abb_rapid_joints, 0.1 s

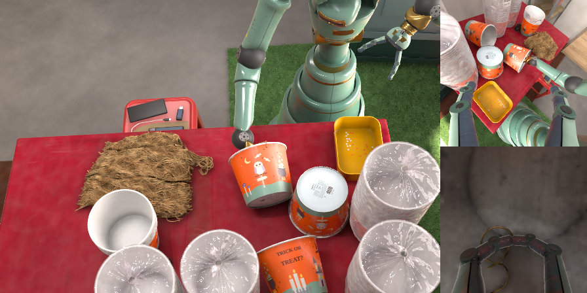R joints 10 22 -4 64 102 -27 -9, 469 -243 43, 86 35 -37, 44 -88 17, 0, tips 0 -5 85, 0 2 85. L joints 67 44 -38 143 -100 84 -47, 306 31 414, 37 -64 -68, -75 -63 18, 83, tips 0 50 96, 0 -49 97. Torso joints 390. Camera 1106 -288 1450, -49 -5 -87, 2 100 -7
T_ROB_R: MoveAbsJ [10.4,21.9,-3.6,64.3,102.2,-27.4,-9.5], vmax, fine, tool0;
T_ROB_R: g_MoveTo 0.0;
T_ROB_R: Set_thumb [0.0,-5.3,85.1];
T_ROB_R: Set_index [0.0,2.2,85.2];
T_ROB_L: MoveAbsJ [66.8,43.9,-37.6,143.5,-100.4,83.8,-47.0], vmax, fine, tool0;
T_ROB_L: g_MoveTo 83.2;
T_ROB_L: Set_thumb [0.0,49.7,96.4];
T_ROB_L: Set_index [0.0,-49.4,96.7];
Set_torso [389.5];

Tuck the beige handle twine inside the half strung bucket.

T_ROB_R: MoveAbsJ [10.5,21.8,-3.6,64.1,102.2,-27.4,-9.5], vmax, fine, tool0;
T_ROB_R: g_MoveTo 7.7;
T_ROB_R: Set_thumb [0.0,-12.3,84.1];
T_ROB_R: Set_index [0.0,10.7,84.2];
T_ROB_L: MoveAbsJ [66.7,43.8,-37.6,143.5,-100.5,83.8,-47.0], vmax, fine, tool0;
